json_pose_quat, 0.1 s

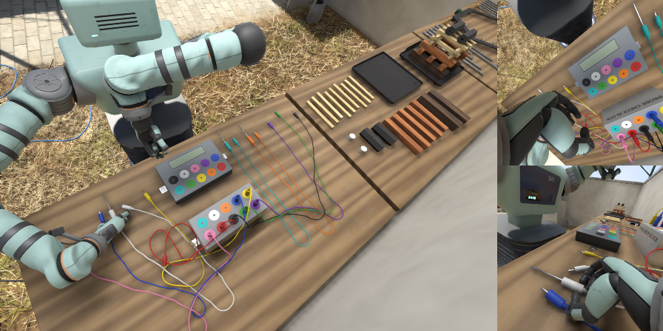R 472 -226 821, -56 -8 -82, -13 99 -1, 11, tips 14 23 90, 14 56 91, 6 36 62. L 456 -24 1038, 89 21 -40, 31 36 88, 10, tips 14 -23 91, 15 -56 92, 5 -36 62. Base. Camera 786 -38 1584, -35 33 -88, 47 87 14
{"right": {"position": [0.472, -0.226, 0.821], "rotation": [0.295, 0.061, -0.953, 0.023], "gripper": 0.011, "thumb": [0.014, 0.023, 0.090], "index": [0.014, 0.056, 0.091], "middle": [0.006, 0.036, 0.062]}, "left": {"position": [0.456, -0.024, 1.038], "rotation": [0.397, 0.421, 0.722, 0.380], "gripper": 0.010, "thumb": [0.014, -0.023, 0.091], "index": [0.015, -0.056, 0.092], "middle": [0.005, -0.036, 0.062]}, "base": [0.000, 0.000, 0.000]}

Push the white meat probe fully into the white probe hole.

{"right": {"position": [0.468, -0.227, 0.817], "rotation": [0.296, 0.061, -0.953, 0.022], "middle": [0.006, 0.037, 0.062]}, "left": {"thumb": [0.014, -0.024, 0.091], "index": [0.015, -0.055, 0.092]}}
